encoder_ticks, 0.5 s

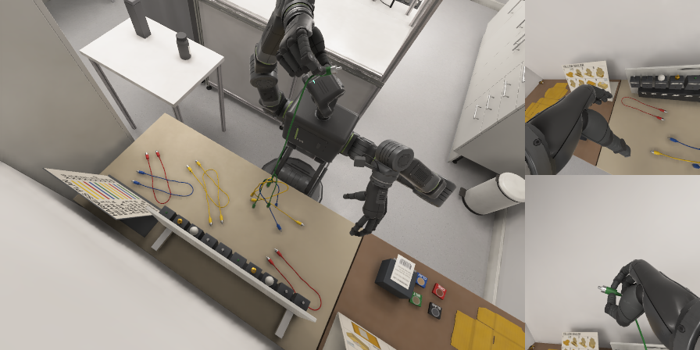R joints 162 4 -58 29 -96 68 -113, 441 12 795, 40 86 -33, 86 -23 46, 1, tips 17 34 106, 18 56 109, 6 45 63, -10 43 56, -22 42 51. L joints 148 50 -83 100 -88 110 -93, 449 248 388, 16 -23 -96, -82 -57 0, 96, tips 15 12 123, 21 -106 124, 4 -106 125, -13 -107 122, -28 -104 102. Torso joints 174. Base. Camera 820 72 1105, -42 -16 -89, -51 85 9
3892,2095,1388,2381,960,2823,763,1,17,34,106,18,56,109,6,45,63,-10,43,56,-22,42,51,3736,2615,1100,3184,1048,3297,985,96,15,12,123,21,-106,124,4,-106,125,-13,-107,122,-28,-104,102,174,0,0,2048

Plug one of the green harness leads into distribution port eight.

3892,2095,1387,2381,959,2823,763,0,19,52,95,23,36,93,6,45,63,-10,43,56,-22,42,51,3735,2616,1100,3184,1048,3297,985,96,15,12,123,21,-106,124,4,-106,125,-13,-107,122,-28,-104,102,174,0,0,2048
